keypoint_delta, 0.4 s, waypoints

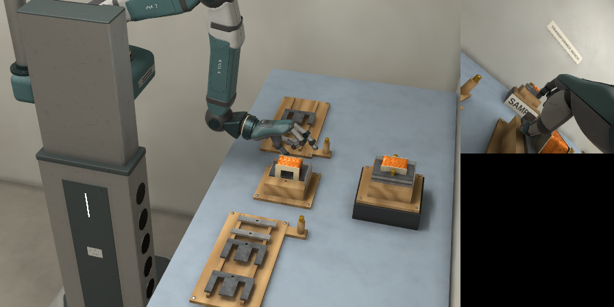R 184 993 1436, 66 71 -26, 66 -71 -26, 43, tips 16 7 125, 15 87 126, 6 44 74. Base. Camera 1082, 0 57 82, 100 0 0

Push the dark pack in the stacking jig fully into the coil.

R499500499497503500503497497t497497499i500500500m500500500 B500500500
